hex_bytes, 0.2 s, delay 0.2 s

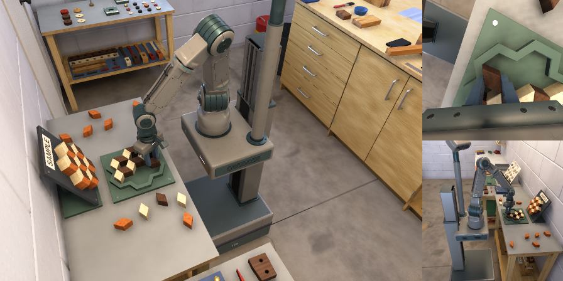R -213 944 829, 0 100 0, -57 1 -82, 30. Base. Camera 993, 1 71 70, 100 -2 0

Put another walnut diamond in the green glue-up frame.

800800800800800800985800800800
